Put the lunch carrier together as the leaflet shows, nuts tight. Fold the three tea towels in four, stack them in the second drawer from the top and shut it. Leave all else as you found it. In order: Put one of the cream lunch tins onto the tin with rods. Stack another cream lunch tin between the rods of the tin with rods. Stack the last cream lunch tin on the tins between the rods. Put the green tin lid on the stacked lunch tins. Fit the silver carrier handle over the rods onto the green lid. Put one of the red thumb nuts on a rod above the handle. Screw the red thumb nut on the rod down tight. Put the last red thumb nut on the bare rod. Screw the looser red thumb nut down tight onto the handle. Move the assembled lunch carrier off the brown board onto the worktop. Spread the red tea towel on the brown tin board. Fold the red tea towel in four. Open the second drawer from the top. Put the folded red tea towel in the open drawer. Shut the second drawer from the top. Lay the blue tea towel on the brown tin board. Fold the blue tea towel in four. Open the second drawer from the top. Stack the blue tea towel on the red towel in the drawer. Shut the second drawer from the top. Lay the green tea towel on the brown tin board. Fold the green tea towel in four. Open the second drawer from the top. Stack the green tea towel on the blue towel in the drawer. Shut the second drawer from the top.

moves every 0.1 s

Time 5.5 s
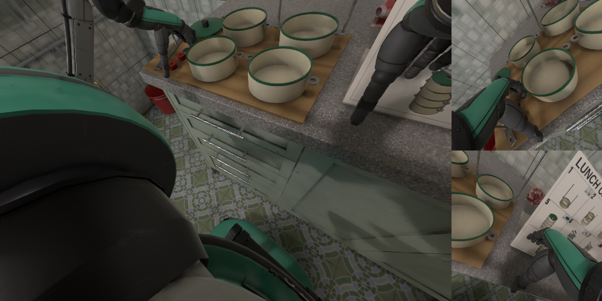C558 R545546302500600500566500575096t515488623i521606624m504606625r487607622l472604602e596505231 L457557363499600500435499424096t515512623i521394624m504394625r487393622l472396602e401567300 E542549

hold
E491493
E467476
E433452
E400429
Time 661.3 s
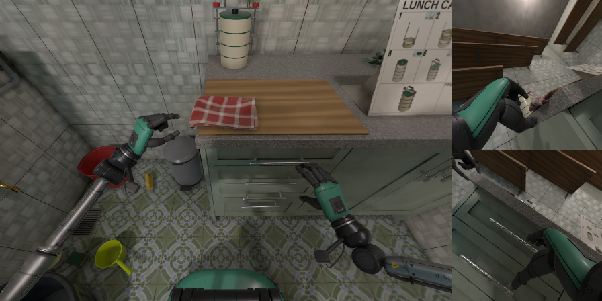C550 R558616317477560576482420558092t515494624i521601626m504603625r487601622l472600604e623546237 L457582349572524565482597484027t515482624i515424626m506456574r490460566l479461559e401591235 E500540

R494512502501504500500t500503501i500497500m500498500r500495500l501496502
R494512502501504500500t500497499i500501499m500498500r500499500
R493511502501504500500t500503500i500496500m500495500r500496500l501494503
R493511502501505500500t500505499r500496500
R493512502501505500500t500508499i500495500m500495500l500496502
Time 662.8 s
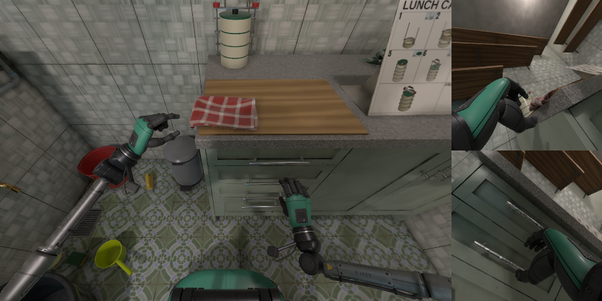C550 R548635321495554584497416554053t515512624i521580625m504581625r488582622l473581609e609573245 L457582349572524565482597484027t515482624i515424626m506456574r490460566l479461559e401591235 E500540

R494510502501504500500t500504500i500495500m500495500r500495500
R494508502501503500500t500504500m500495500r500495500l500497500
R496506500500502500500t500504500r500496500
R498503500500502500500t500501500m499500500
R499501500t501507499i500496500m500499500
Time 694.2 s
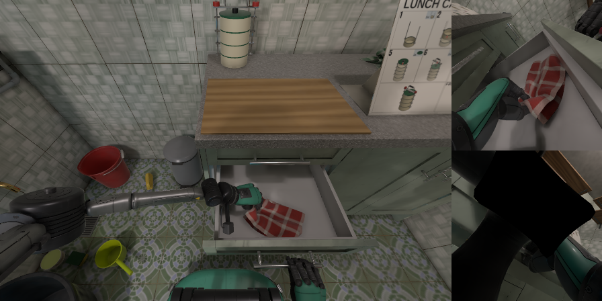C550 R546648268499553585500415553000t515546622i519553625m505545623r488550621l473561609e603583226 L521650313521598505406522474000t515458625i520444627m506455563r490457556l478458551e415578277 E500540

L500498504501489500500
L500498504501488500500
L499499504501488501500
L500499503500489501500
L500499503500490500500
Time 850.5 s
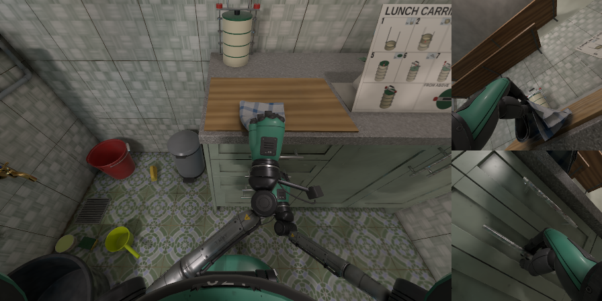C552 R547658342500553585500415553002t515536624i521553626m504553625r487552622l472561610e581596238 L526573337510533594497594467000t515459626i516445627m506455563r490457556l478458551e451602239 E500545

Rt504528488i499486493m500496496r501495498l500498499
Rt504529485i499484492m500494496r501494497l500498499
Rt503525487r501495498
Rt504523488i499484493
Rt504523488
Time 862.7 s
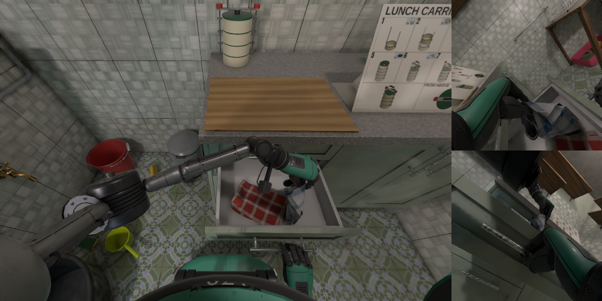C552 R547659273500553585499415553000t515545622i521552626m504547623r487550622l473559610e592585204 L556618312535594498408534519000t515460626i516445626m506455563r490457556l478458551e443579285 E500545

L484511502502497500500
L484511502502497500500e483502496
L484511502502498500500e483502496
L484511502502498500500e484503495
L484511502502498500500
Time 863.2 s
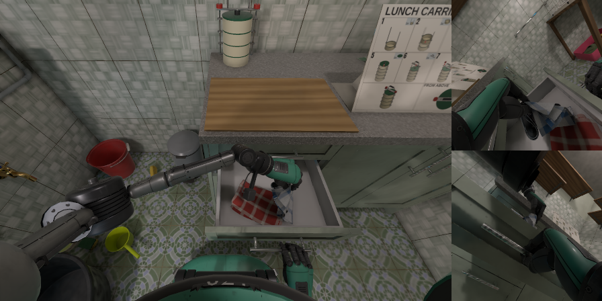C552 R547659274500553585499415553000t515545622i521552626m504547623r487550622l473559610e592585204 L548624313535594503407534516000t515460626i516445626m506455563r490457556l478458551e434581283 E500545

Ri498475487r501499500l500498499 L484511502502498499500
L484511502501498499500
L483512502501498500500
L484512502501498501500
L484511503501498501500
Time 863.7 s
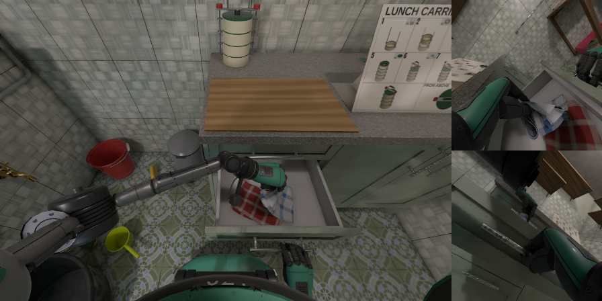C552 R547659274500553585499415553000t515545622i521552626m504547623r488550622l472559609e592585204 L539630314535593507407534514000t515460626i516445626m506455563r490457556l478458551e427583279 E500545

Rt501528485r499500500l500498500 L485511503501498500500
L485512502501499500500
L484512502501499501500
Rr501499500 L484512502501498501500
L484512503501498500500
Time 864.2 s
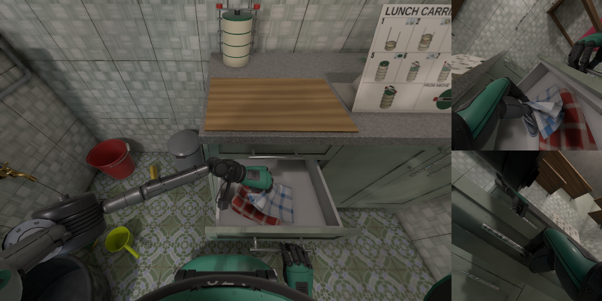C552 R547659274500553585500415553000t515545622i521552626m504547623r487550623l472559610e592585204 L529637316534594510406533511000t515460626i516445626m506455563r490457556l478458551e421584275 E500545

L485512503501498500500
L486511502
L489509501501499501500
L492506501
L495504501
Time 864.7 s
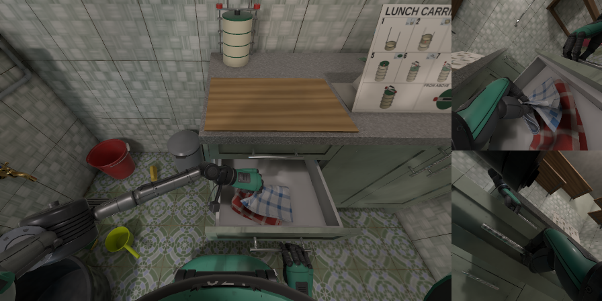C552 R547659274500553585500415553000t515545622i521552626m504547623r488550623l472559610e592585204 L523642317533594512406532510000t515460626i516445626m506455563r490457556l478458551e417585272 E500545

hold
hold
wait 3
L501499499
hold
Rl501497499
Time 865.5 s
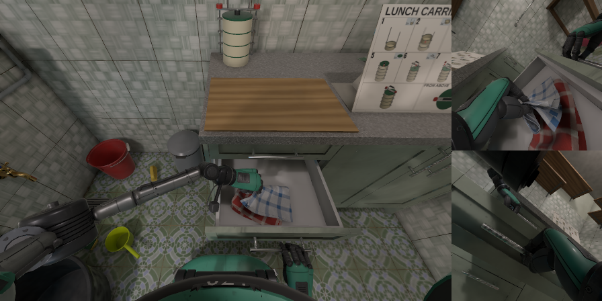C552 R547659274500553585500415553000t515545622i521552626m504547623r488550623l473559609e592585204 L523642317533594512406532510000t515460626i516445626m506455563r490457556l478458551e417585272 E500545

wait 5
L499501500
L498502500
L495505500500499501500
L493507500499499502500
L491509501499500503500
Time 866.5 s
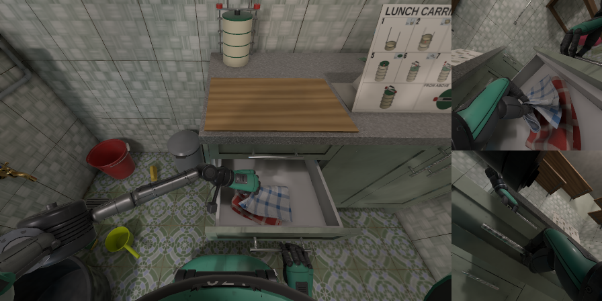C552 R547659274500553585499415553000t515545622i521552626m504547623r488550623l473559609e592585204 L520645317531594511405531509000t515460626i516445626m506455563r490457556l478458551e416585271 E500545

L489510501499500503500
L488510501499500504500
L489511501499500504500
L490511502500500504500
L490511501500500504500
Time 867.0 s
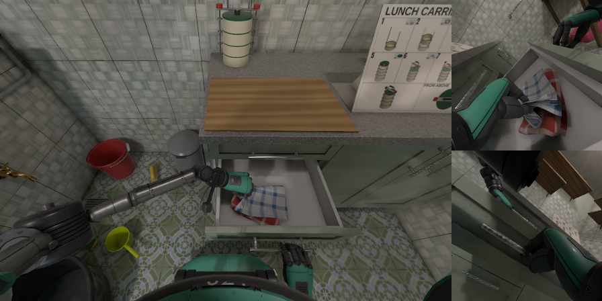C552 R547659274500553585499415553000t515545622i521552626m504547623r488550623l473559609e592585204 L514651318525596510403524508000t515460626i516445626m506455563r490457556l478458551e415585271 E500545

L490511501499500504500e498496503
Ri498475487r499500500l501498500 L490511501499500505500
L492510501500500505500
L494510500500500504500
Rr500498500 L496506500500500503500
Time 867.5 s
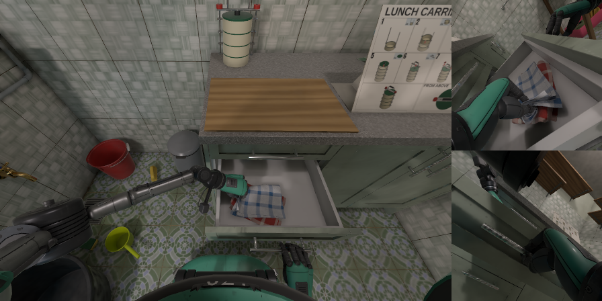C552 R547659274500553585499415553000t515545622i521552626m504547623r487550623l473559610e592585204 L509657318518598509402517508000t515460626i516445626m506455563r490457556l478458551e415584272 E500545

L497503500500500502500
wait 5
L500500500
hold
L501499500
L502498500500501500500
L502495500501501499500
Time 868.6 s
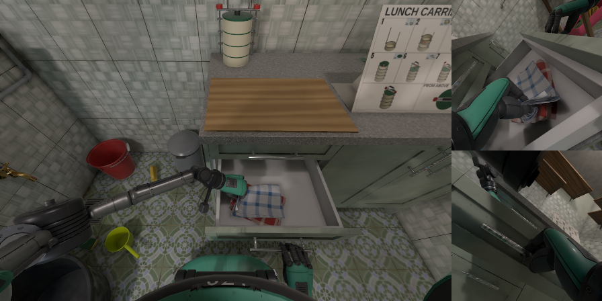C552 R547659274500553585499415553000t515545622i521552626m504547623r487549623l473559610e592585204 L509657319517598509402516509000t515460626i516445626m506455563r490457556l478458551e415584273 E500545

L503492500503502498500
Rr501498499l500498499 L504489500503502497500
L505487501503503497500
L505486501504503497500
L505486501505503496500
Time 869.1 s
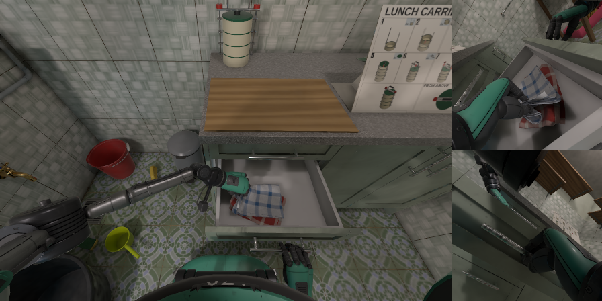C552 R547659274500553585499415553000t515545622i521552626m504547623r488549623l472559609e592585204 L511651319522597514403520514000t515460626i516445626m506455563r490457556l478458551e414583272 E500545

L505487502505503496500
L505487503506503496500
L503489505508503496500
L501492506509503497500
L500495507508502498500
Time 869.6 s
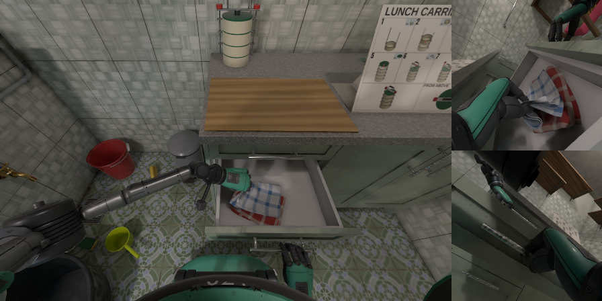C552 R547659274500553585499415553000t515545622i521552626m504547623r488549623l472559609e592585204 L513645322530592525406524523000t515460626i516445626m506455563r490457556l478458551e412583271 E500545

L499497506508501498500
L499498505506500498500
L499499503504500499500
hold
L500499500501501500500
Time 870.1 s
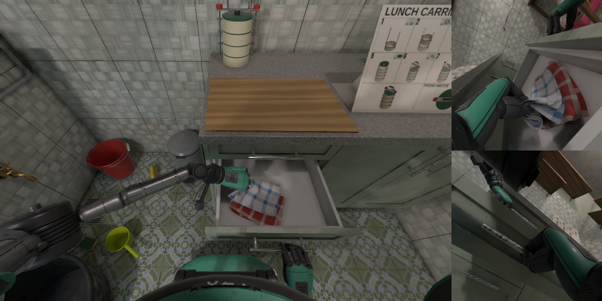C552 R547659274500553585499415553000t515545622i521552626m504547623r488549623l472559609e592585204 L513644325532589533406524526000t515460626i516445626m506455563r490457556l478458551e411583270 E500545

hold
hold
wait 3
L500501500
L500502500
L500504500499499500500
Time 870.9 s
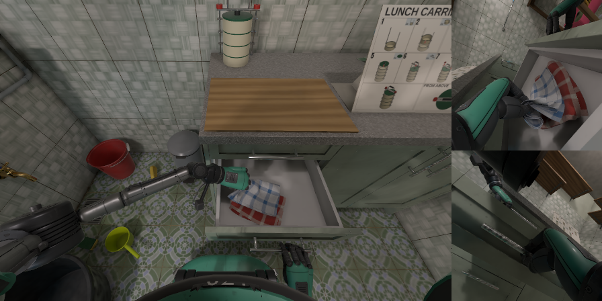C552 R547659274500553585499415553000t515545622i521552626m504547623r488549623l472559609e592585204 L513645325532589533407524527000t515460626i516445626m506455563r490457556l478458551e411583270 E500545

L500506500
L499508499498500501500
L499509499498500501500
L499509497496499501500
L500507495494498502500
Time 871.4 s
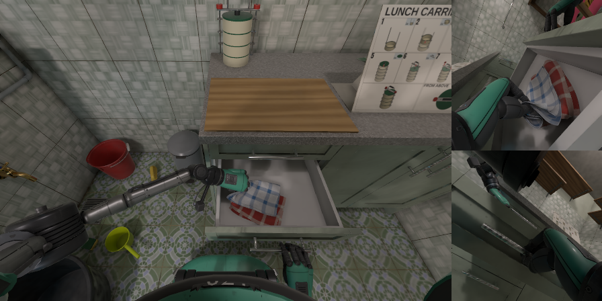C552 R547659274500553584499416553000t515545622i521552626m504547623r488549623l472559609e592585204 L512650324531591528406524523000t515460626i516445626m506455563r490457556l478458551e413585270 E500545

L500506493493499503500
L499505493493499504500
L499505493492498504500
L500505493491498504500
L500506493491498503500
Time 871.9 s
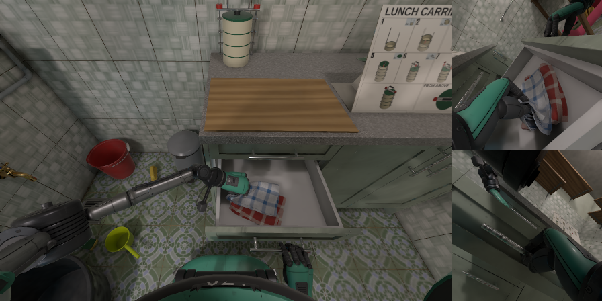C552 R547659274500553584499416553000t515545622i521552626m504547623r488549623l472559609e592585204 L511653320524596515404521517000t515460626i516445626m506455563r490457556l478458551e415584271 E500545

L500506493492498503500e502498505
L499506493492497503500
L498506495492497503500
L499506495493497503500
L499505496494497502500
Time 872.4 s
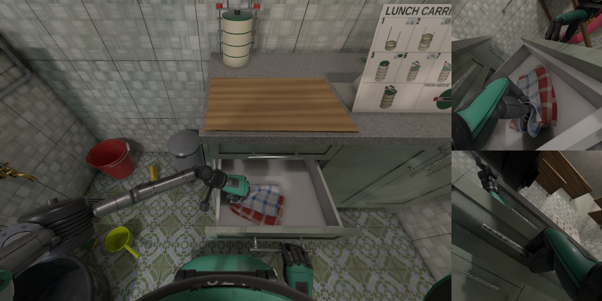C552 R547659273500553584499416553000t515545622i521552626m504547623r488549623l472559609e592585204 L510656316518598502402518509000t515460626i516445626m506455563r490457556l478458551e416584273 E500545

L499504497495498502500
L499502498497499501500
hold
Rr500498499l500499500 L500500499
hold
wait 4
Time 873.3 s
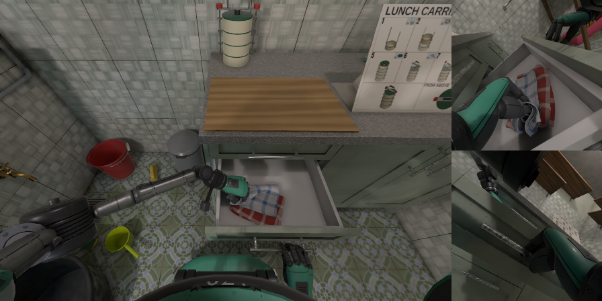C552 R547659273500553585499415553000t515545622i521552626m504547623r487549623l472560610e592585204 L510657315517598499402518507000t515460626i516445626m506455563r490457556l478458551e417584273 E500545

L501498500
L502497501
L504494502501501500500
L506490502502502499500
L507487502502502498500
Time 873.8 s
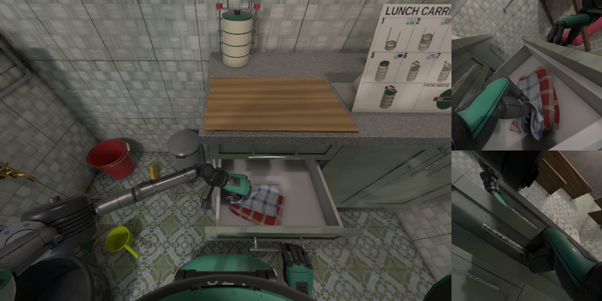C552 R547659273500553585500415553000t515545622i521552626m504547623r487549623l472560610e592585204 L512654316518598500402518509000t515460626i516445626m506455563r490457556l478458551e417583274 E500545

L508486503502502498500
L508485503502502499500
L509485503503502499500
L510486502502502499500
L511486501502502499500
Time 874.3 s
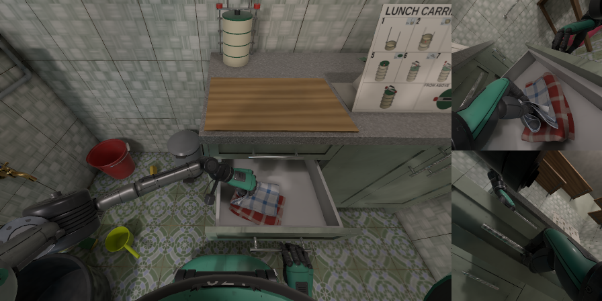C552 R547659273500553585500415553000t515545622i521552626m504547623r487549623l472560610e592585204 L517646318521598503403520513000t515460626i516445626m506455563r490457556l478458551e418582276 E500545

L511487501502502499500
L512488500502502499500
L513488500502502500500
L513488500502502500500
L512488500
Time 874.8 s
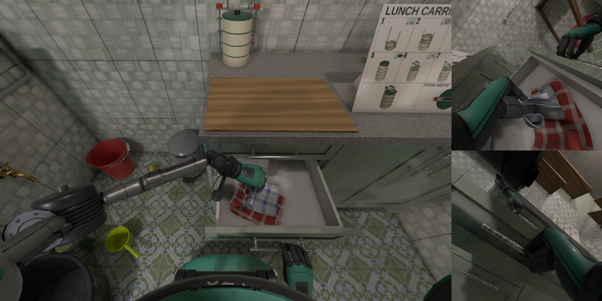C552 R547659273500553585500415553000t515545622i521552626m504547623r487549623l472560610e592585204 L523640318522597506404521517000t515460626i516445626m506455563r490457556l478458551e421581279 E500545

L512488500501502500500
L512489499501502500500
L509491500501501499500
L507494500501501499500
L504496500
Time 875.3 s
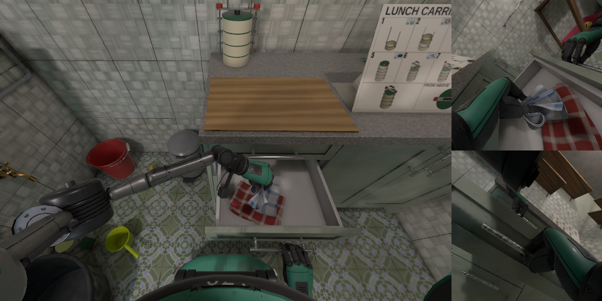C552 R547659273500553585500415553000t515545622i521552626m504547623r487549623l472560610e592585204 L528636319523597507404521520000t515460626i516445626m506455563r490457556l478458551e424580281 E500545

L502498500
hold
hold
hold
hold
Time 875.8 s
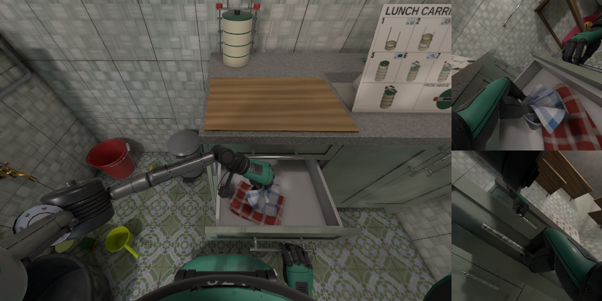C552 R547659273500553585500415553000t515545622i521552626m504547623r487549623l472560610e592585204 L529635319523597507404521520000t515460626i516445626m506455563r490457556l478458551e425580281 E500545

hold
L500500499
Le499497502
hold
hold
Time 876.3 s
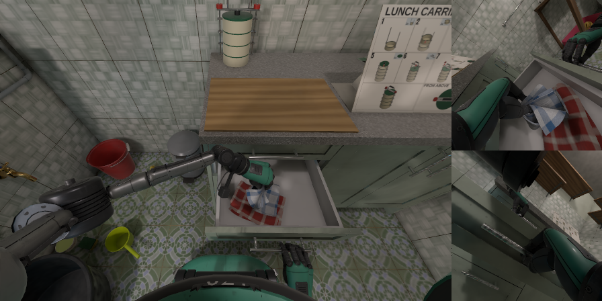C552 R547659274500553584500416553000t515545622i521552626m504547623r487549623l472560610e592585204 L529635319523597507404521520000t515460626i516445626m506455563r490457556l478458551e424579282 E500545

hold
hold
hold
hold
hold
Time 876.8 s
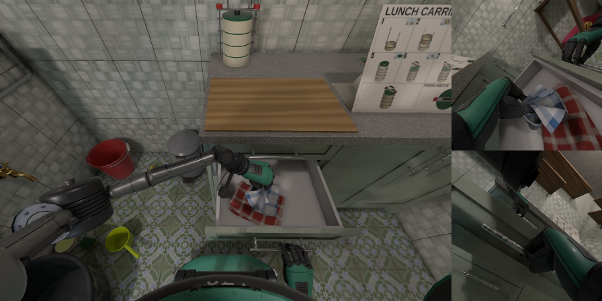C552 R547659274500553585500415553000t515545622i521552626m504547623r487549623l472560610e592585204 L528636319523597507404521520000t515460626i516445626m506455563r490457556l478458551e424579282 E500545

hold
L501498500
L503496499
L507493498
L511490497500501499500
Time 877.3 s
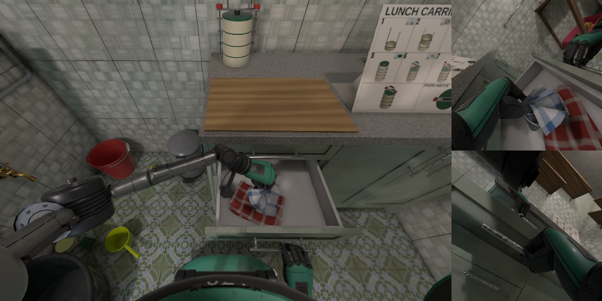C552 R547659274500553585500416553000t515545622i521552626m504547623r487549623l472560610e592585204 L531634318523597507404521520000t515460626i516445626m506455563r490457556l478458551e425579282 E500545

L513487497
L515485497499501498500
L516485497499501498500
L516485497499501498500
L516484497499501498500
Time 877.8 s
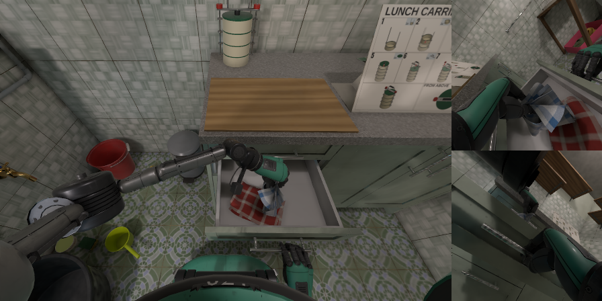C552 R547659274500553585500415553000t515545622i521552626m504547623r487549623l472560610e592585204 L539626317527596505406525522000t515460626i516445626m506455563r490457556l478458551e430578284 E500545

L516485497499501498500
L516485496499501498500
L516485496499501499500
L517486496499501499500
L517487496499501499500
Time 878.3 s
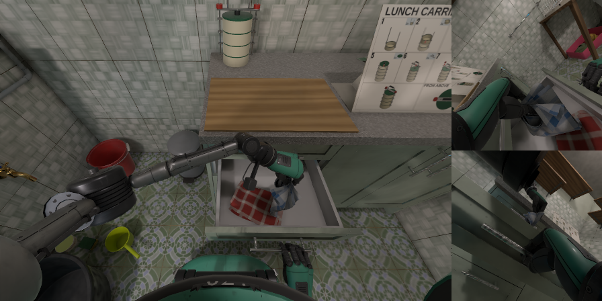C552 R547659274500553584500416553000t515545622i521552626m504547623r487549623l472560610e592585204 L548618315529596503407528523000t515460626i516445626m506455563r490457556l478458551e436577287 E500545

L517487496
L518487495499500499500
L518488495499500499500
L517488495499500499500
L515489496499501499500
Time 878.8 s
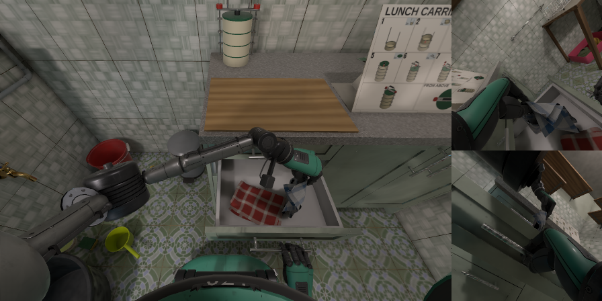C552 R546659274500553584500416553000t515545622i521552626m504547623r487549623l472560610e592585204 L557612313531595501407530523000t515460626i516445626m506455563r490457556l478458551e443575288 E500545

L513490496499501499500
L510493497499500499500e507495504
L506496499e504496503
L503498499
hold
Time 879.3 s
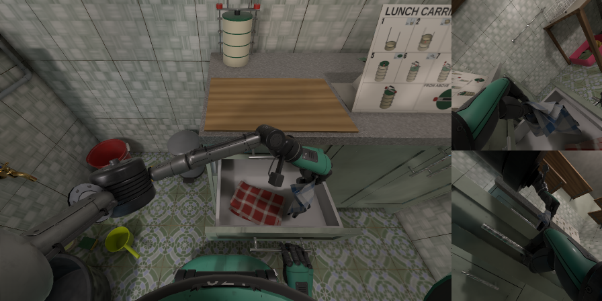C552 R547659273500553584500416553000t515545622i521552626m504547623r487549623l472560610e592585204 L561609312532595499408531522000t515460626i516445626m506455563r490457556l478458551e447573290 E500545

L499501499
L498504500
L497508500
L495512500
L492514501
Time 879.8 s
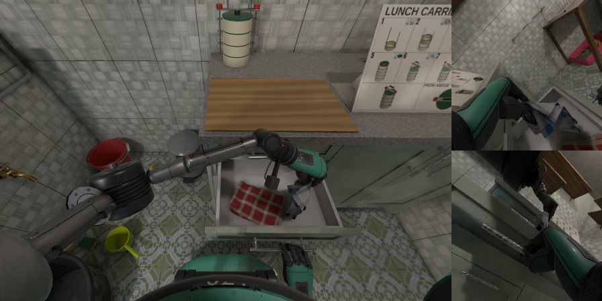C552 R546659274500553584500416553000t515545622i521552626m504547623r487549623l472560610e592585204 L559613312532595499408531523000t515460626i516445626m506455563r490457556l478458551e446575288 E500545

L489515502
L486514503501499500500
L485512503502498500500
L484511504503498500500
L484511504503498500500
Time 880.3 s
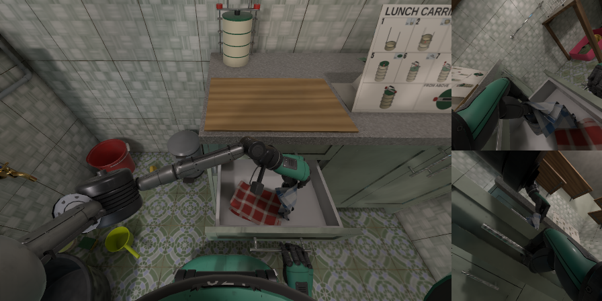C552 R547659274500553584500416553000t515545622i521552626m504547623r487549623l472560610e592585204 L551621314532595503407531521000t515460626i516445626m506455563r490457556l478458551e439578286 E500545

L485511504
L484512504502499501500
L484512504502498500500
L485511504502498500500
L485511505502499500500
